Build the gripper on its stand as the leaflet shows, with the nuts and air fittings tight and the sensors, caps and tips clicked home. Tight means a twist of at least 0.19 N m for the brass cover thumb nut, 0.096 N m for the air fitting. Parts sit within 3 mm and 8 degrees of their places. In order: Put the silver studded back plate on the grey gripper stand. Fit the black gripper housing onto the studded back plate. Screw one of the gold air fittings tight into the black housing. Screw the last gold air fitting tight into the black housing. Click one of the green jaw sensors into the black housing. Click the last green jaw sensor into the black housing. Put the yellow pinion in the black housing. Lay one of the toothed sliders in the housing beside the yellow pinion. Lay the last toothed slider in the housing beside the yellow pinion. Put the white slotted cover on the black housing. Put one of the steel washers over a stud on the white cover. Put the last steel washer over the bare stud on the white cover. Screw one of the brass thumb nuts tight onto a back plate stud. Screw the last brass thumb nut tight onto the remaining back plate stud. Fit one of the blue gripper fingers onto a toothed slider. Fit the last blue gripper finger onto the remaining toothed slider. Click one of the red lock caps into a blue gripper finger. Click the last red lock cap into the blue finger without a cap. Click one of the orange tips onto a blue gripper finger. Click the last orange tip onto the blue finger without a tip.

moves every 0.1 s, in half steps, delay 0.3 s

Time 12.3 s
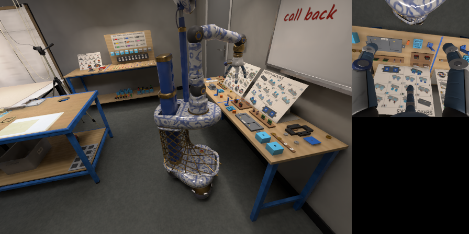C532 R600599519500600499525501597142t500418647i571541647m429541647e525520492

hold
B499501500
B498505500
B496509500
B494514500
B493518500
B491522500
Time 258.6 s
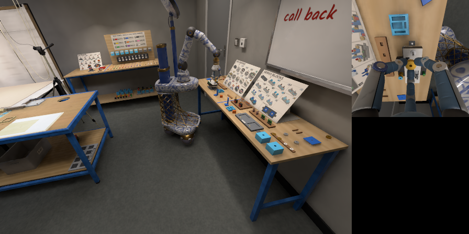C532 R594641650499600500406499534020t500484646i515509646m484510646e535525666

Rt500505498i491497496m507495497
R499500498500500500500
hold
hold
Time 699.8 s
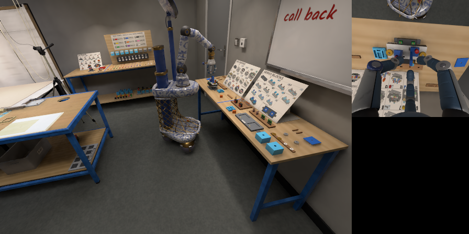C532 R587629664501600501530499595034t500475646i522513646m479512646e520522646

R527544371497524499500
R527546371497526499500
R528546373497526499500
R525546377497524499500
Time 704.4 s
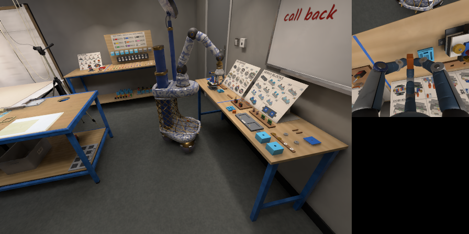C532 R596642621501600498556501583013t500485646i513507646m489507646e534526634

R487460604501484502500
R489472593501484502500
R494496567500488500500
R497516537500492500500
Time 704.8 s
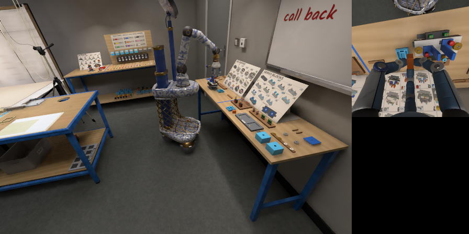C532 R594631645503600497546501589013t500485646i513507646m489507646e524522643

R499516514
hold
hold
hold
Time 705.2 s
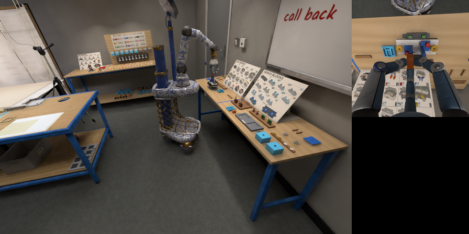C532 R592629660503600497537502593013t500485646i513507646m489507646e524522645

hold
Ri488492493m511494494
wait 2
R500504500503500505500
R502506499505502509500
R503508498
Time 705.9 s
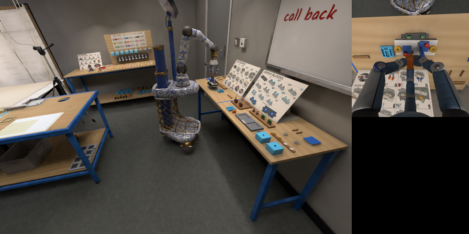C532 R592630660503600497537502593013t500485646i513507646m489507646e524522645

R502508499
R502506499
R503504498
R502504499
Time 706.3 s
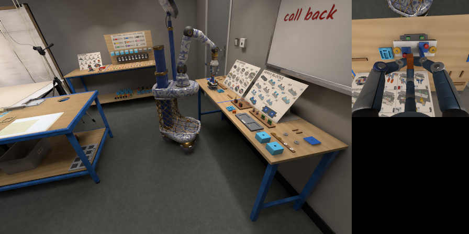C532 R593631660499600500538501593013t500485646i513507646m489507646e527523645

R500504500
R500504500
R500506500
hold
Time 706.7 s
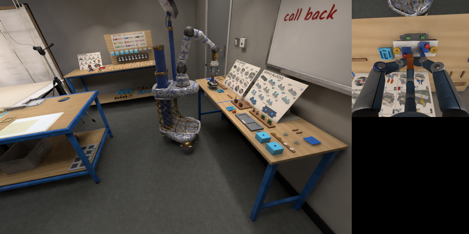C532 R593633660499600500538501593013t500485646i513507646m489507646e528523644

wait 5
Ri487492492m510494494
hold
hold
R500508500500502500500t501513494i484489489m514492491
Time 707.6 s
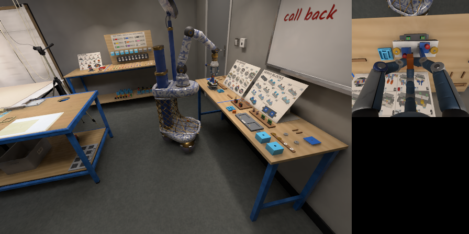C532 R593634660499600500538501593013t500485646i513507646m489507646e529523644

R500516500t501514493m515491490
R499518498500504500500i483489489
R499516498500506500500m515492491
R500514500
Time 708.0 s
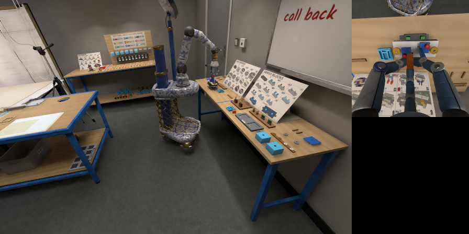C532 R593634660499600500538501592013t500485646i512507646m488506646e529524644

R502514499
R502512499
R499510498
R499508498
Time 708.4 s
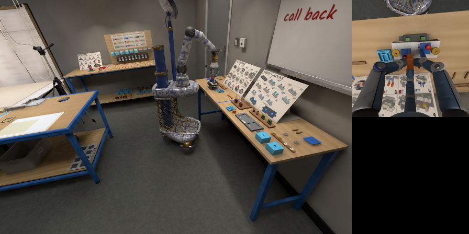C532 R593637660499600500541501591012t500485646i512507645m489506645e531524644

hold
hold
R500508500
hold
